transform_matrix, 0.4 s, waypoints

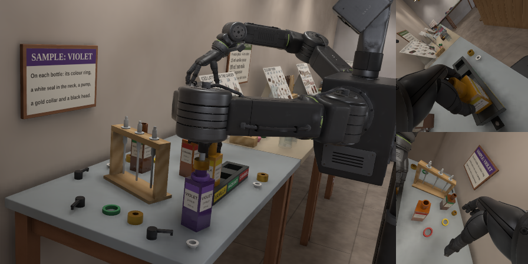R 551 -141 1084, 0 0 -100, 67 74 0, 81, tips 13 -10 103, 18 89 104, 3 90 105, -11 90 102, -24 88 86. L 399 94 918, -3 0 -100, 1 100 0, 55, tips 12 -5 105, 17 -72 105, 3 -72 105, -11 -72 102, -23 -73 92. Base. Camera -18 1077 1249, 41 -88 -24, -89 -44 9
right matrix: -0.738 0.675 -0.004 0.551 0.675 0.738 -0.001 -0.141 0.003 -0.003 -1.000 1.084; gripper: 0.081; thumb: 0.013 -0.010 0.103; index: 0.018 0.089 0.104; middle: 0.003 0.090 0.105; ring: -0.011 0.090 0.102; little: -0.024 0.088 0.086
left matrix: -0.999 0.009 -0.033 0.399 0.009 1.000 -0.001 0.094 0.033 -0.001 -0.999 0.918; gripper: 0.055; thumb: 0.012 -0.005 0.105; index: 0.017 -0.072 0.105; middle: 0.003 -0.072 0.105; ring: -0.011 -0.072 0.102; little: -0.023 -0.073 0.092
base: 0.000 0.000 0.000

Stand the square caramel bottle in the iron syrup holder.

right matrix: -0.738 0.675 -0.004 0.551 0.675 0.738 -0.002 -0.141 0.002 -0.004 -1.000 1.084
left matrix: -0.999 0.026 -0.034 0.405 0.026 1.000 -0.001 0.089 0.034 -0.002 -0.999 0.972; gripper: 0.064; thumb: 0.012 0.000 0.105; index: 0.018 -0.078 0.105; middle: 0.004 -0.078 0.105; ring: -0.011 -0.079 0.102; little: -0.023 -0.078 0.090
